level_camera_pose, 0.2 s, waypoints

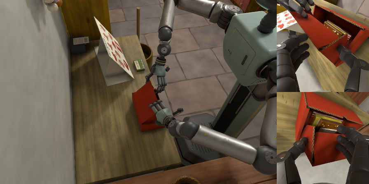R 94 981 783, -23 84 -49, 71 -20 -67, 63, tips 0 -42 145, 23 39 146, 0 39 147, -23 38 146. L 106 962 609, -28 60 75, 36 79 -50, 63, tips 0 41 145, 23 -40 146, 0 -39 146, -23 -39 146. Base. Camera 1961, 1 79 61, 100 -1 0
R523745446477584451571480433063t500500500i500500500m500500500r500500500 L527740402472560575536579450063t500500500i500500500m500500500r500500500 B500500500

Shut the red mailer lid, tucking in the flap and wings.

R527754446469579447577488437047t500509500 L528750406476580554536560428048t500497499i500501500m500501500
